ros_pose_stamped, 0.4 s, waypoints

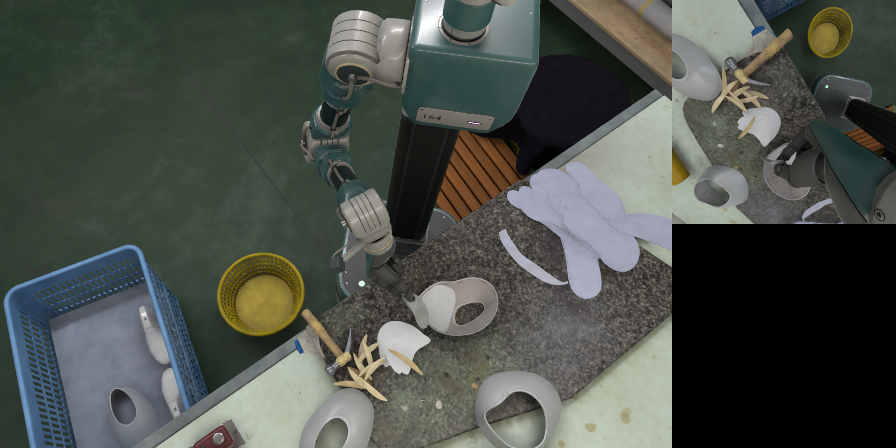R 366 -10 892, 44 79 -43, -17 -40 -90, 0, tips 15 39 125, 17 52 125, 6 44 66, -10 42 59, -21 40 54. Camera 739 -87 1978, -42 -7 -90, -17 99 0
pose: {position: {x: 0.3660, y: -0.0102, z: 0.8918}, orientation: {x: -0.823, y: 0.197, z: -0.147, w: 0.513}}
gripper: {position: 0.0000}
thumb: {thumb_x: 0.0147, thumb_y: 0.0393, thumb_z: 0.1250}
index: {index_x: 0.0166, index_y: 0.0517, index_z: 0.1254}
middle: {middle_x: 0.0063, middle_y: 0.0444, middle_z: 0.0662}
ring: {ring_x: -0.0097, ring_y: 0.0416, ring_z: 0.0590}
little: {little_x: -0.0214, little_y: 0.0404, little_z: 0.0538}

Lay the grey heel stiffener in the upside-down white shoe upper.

pose: {position: {x: 0.3227, y: 0.1077, z: 0.8894}, orientation: {x: -0.828, y: 0.146, z: -0.095, w: 0.533}}
thumb: {thumb_x: 0.0157, thumb_y: 0.0484, thumb_z: 0.1221}
index: {index_x: 0.0178, index_y: 0.0444, index_z: 0.1228}
middle: {middle_x: 0.0063, middle_y: 0.0444, middle_z: 0.0661}
ring: {ring_x: -0.0098, ring_y: 0.0411, ring_z: 0.0594}
little: {little_x: -0.0210, little_y: 0.0403, little_z: 0.0538}
